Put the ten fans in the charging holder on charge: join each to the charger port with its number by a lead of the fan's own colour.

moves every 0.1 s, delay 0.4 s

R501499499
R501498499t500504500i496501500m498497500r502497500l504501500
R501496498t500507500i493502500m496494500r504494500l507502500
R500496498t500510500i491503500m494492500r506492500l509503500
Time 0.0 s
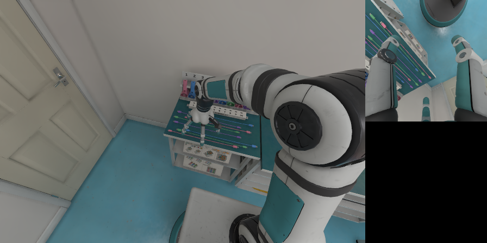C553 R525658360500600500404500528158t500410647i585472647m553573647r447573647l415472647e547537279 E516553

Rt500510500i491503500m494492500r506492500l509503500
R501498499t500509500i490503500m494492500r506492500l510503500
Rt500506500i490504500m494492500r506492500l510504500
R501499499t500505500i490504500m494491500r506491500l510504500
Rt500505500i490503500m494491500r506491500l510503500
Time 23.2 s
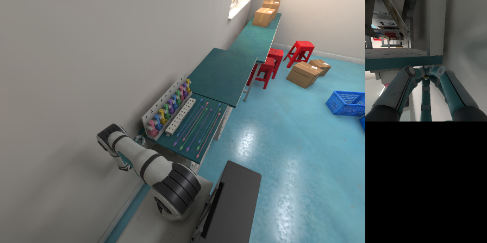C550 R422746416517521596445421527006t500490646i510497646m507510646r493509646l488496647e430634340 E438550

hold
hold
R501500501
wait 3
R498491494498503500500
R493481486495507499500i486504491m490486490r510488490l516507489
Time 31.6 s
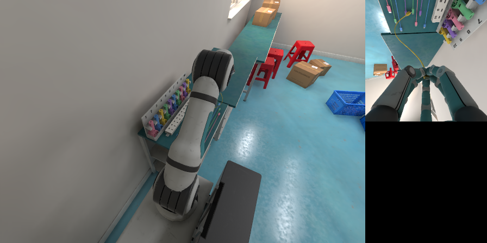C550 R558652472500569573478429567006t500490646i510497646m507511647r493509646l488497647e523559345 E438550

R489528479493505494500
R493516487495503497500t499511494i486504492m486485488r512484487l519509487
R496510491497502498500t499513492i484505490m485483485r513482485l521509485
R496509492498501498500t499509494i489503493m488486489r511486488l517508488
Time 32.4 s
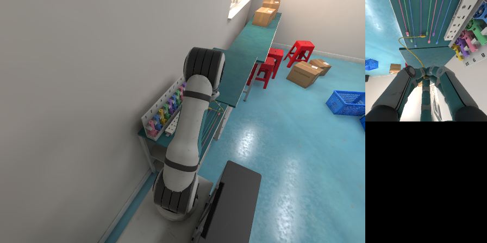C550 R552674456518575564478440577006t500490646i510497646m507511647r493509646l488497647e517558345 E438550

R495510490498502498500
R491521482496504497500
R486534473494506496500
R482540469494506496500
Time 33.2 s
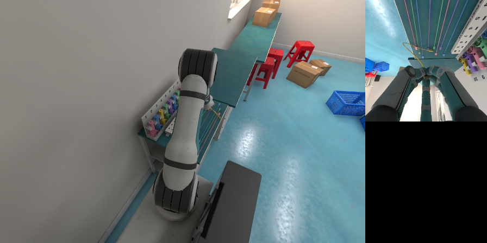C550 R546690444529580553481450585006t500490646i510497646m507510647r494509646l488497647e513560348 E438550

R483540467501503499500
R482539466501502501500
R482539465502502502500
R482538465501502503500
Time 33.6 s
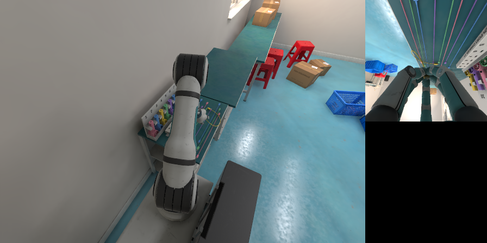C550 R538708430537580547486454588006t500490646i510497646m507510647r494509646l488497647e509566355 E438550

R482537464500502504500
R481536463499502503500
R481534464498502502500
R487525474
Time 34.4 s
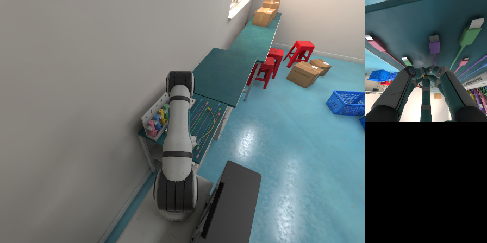C550 R522742401535582545494454588006t500490647i510497646m507510647r494509646l488497647e501588368 E438550

Rt499513492i486505491m485484486r512483487l520508486
Rt499514491i483506489m484483484r513482485l522509484
Rt499515490i482506488m483482483r514481484l523509483
Rt499511493i487505491m487486488r511485488l518507488
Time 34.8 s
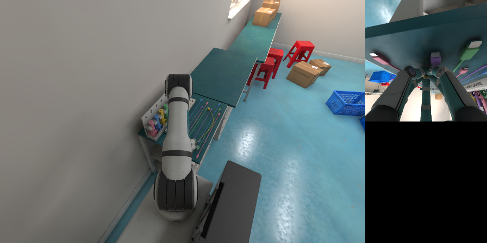C550 R521745399535582546495453588006t500490647i510497647m507510647r494509646l488497647e499592370 E438550

Rt500504498i496502498m495495497r504495497l506503497
Rt500499500i501500500m501500500r500501500l499500500
Rm500501500
Rt500499500i501500500m500500499r500500499
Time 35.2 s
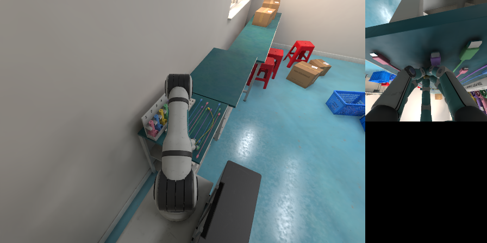C550 R521745399535582546495453588006t500491646i510497646m507510646r494509646l488497646e499592370 E438550

Rm500500499r500500499l500500499
Rt500497500i504498500m502502500r498502500l498499500
Rt500493499i508496499m504505499r496506500l493498499
Rt500490500i513494500m507508500r493510501l490496500
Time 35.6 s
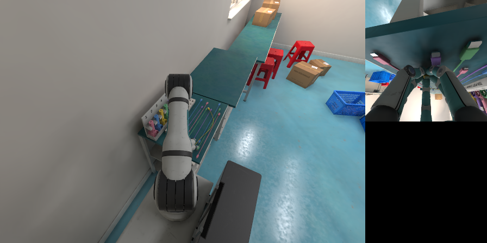C550 R521745399535582545495453588010t500489647i511497647m508512647r493510646l486496647e499592370 E438550

Rt500486500i519492501m507509500r491512500l489496500
Rt500483501i524490502m507509501r492510501l489496501
Rt500480500i528488502m506509500r493509500l490496500
R499502497t500479501i529487503m505507500r495507501l491497500
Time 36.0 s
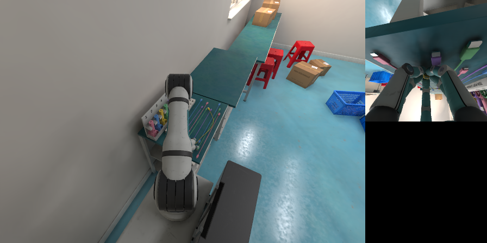C550 R521745399535582545495453588017t500485646i512498644m510515646r490514646l483495646e499591370 E438550

Rt500480502i526486503m503504500r498504500l495498500
Rt500482503i519488502
R499502496t500494503i505495503m496495498r504495498l507502498
R499501496t500505501i489501500m490486494r510486494l517506494
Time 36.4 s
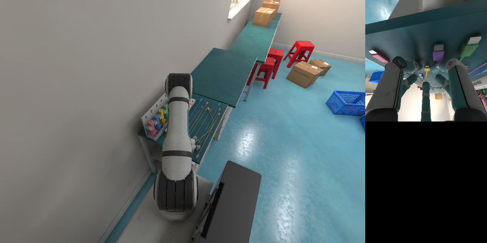C550 R521744399535582546495453588045t500472643i529494643m518525646r481526646l470490646e499591370 E438550

R500498497t500515496i477506493m484478487r516478487l526509487
R500494498t500517494i473506489m485479486r515479486l525508486
R500492499t500493504i506497505m509513506r491512506l485495506
R500493500i515495509
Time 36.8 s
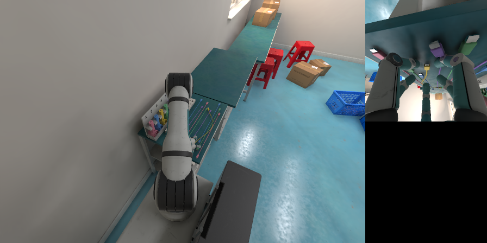C550 R521743399535582545495453588049t500466643i537490643m518526646r481526646l470490646e499590369 E438550

R500494500
R500495499
hold
R500498499m501501500r499501500
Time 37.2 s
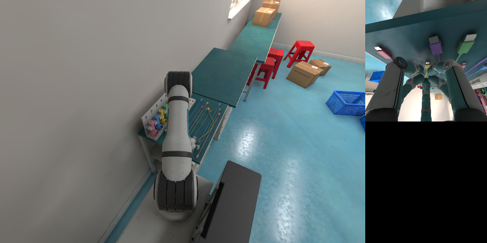C550 R521741398535582545495453588026t500474643i521493642m511515641r489515641l483494641e499588368 E438550

R500497499l499500500
R500497499
R500497500
R500496499
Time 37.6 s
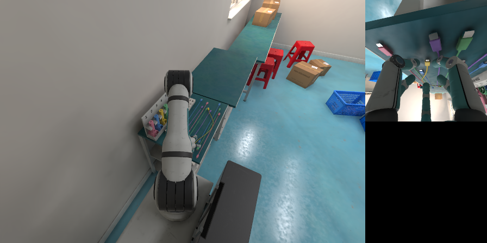C550 R521740399535582545495453588053t500465647i533490647m520528647r480528647l467489647e499587368 E438550

R498491496
R496484493
R495474490
R495467488
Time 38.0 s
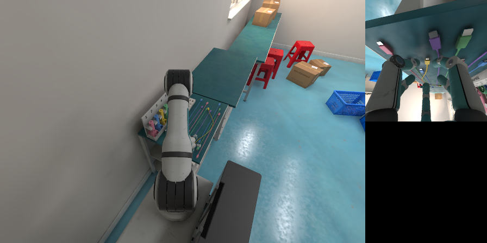C550 R521739399535582545495453588054t500465647i533489647m520529647r480528647l467489647e499586367 E438550

R497467491
R499472496
R500484499
R500495500
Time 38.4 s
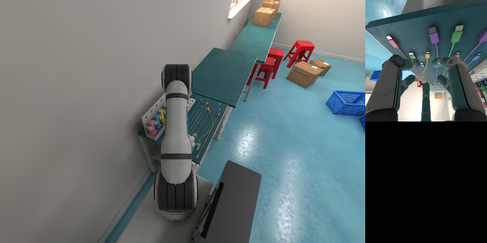C550 R519730395535582545495453588054t500465647i533489647m521529647r480528647l467489647e498579364 E438550

hold
hold
hold
hold
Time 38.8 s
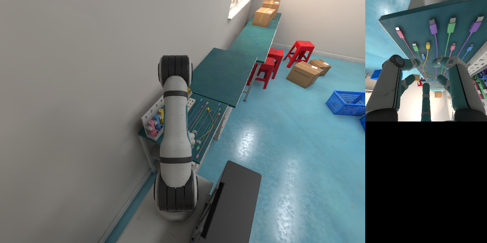C550 R519720394535582545495453588054t500465647i533489647m521529647r480528647l467489647e497568357 E438550

hold
R501499499
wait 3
R488495497498498499500t500504500i496501500m498497500r502497500l504501500
R475491495496497498500t500507500i493502500m496494500r504494500l507502500
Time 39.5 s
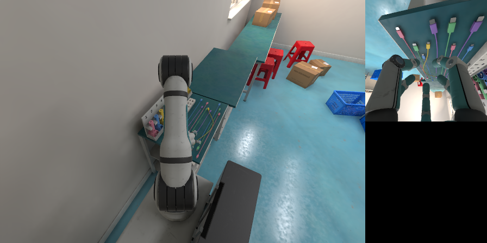C550 R519720394535582545495453588054t500465647i533489647m521529647r480528647l467489647e497568357 E438550

R462487492495495499500t500510500i490503500m494491500r506492500l510503500
R453485490494494500500t500511500i489504500m493490500r507491500l511504500
R449483490494495501500t500511500i488504500m493490500r507490500l512504500
R449483490494495502500t500511500i488504500m493490500r507490500l512504500
R450483490495495504500t500505500i494502499m496495499r504495499l506502499
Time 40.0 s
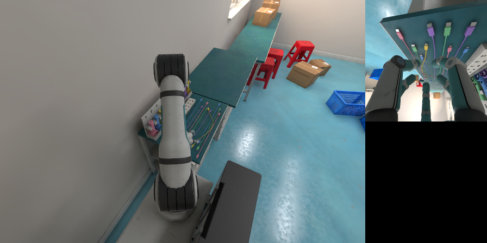C550 R514719393535583544492456590048t500468647i530490647m519526647r481526647l470490647e492565355 E438550

R451483491495496505500t500506500i494502499m496495499r504495499l506502499
R450484493496496506500t500503498i494502497m497496497r503496497l506502497
R449485495498496506500t500509495i487504493m492489493r508489493l513504493
R449488499499496505500t500501500i499500500m499499500r501499500l501500500
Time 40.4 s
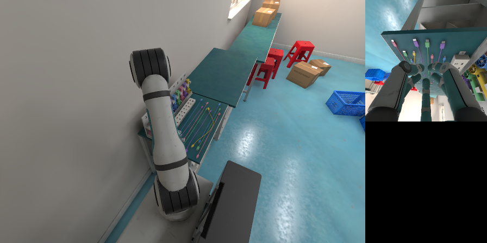C550 R492712389531587539485464592021t500482647i517495648m511515647r489515647l482494648e479558346 E438550

R448491503499496503500t500502500i498501499m499498499r501498499l502501499
R448493508500497501500
R448495511501498500500t500500501i501500501m500500501r500500501l499500501
R449497513t500501499i498501499m499498499r501499499l502501499
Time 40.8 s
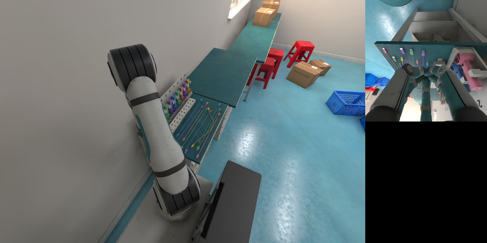C550 R470705386522591536482467593007t500488645i510497645m507509645r493509645l490497645e471552335 E438550

R449497514t500503498i496501498m498497498r502497498l504501498
R449498515500500501500t500501500i501500500m500499500r500500501l500500501
R450500515500501502500i501500501m500500501r500500501l499500501
R453508516498502503500
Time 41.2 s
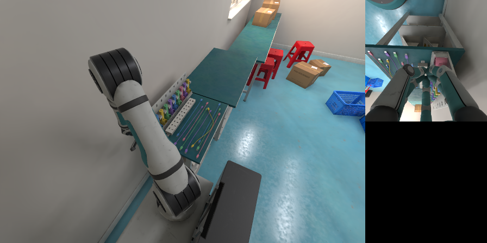C550 R446702389519591537478467592008t500488646i511497646m507510646r493510646l489496646e462553331 E438550

R458519517497503503500
R471533517
R485544517
R496549518500500501500
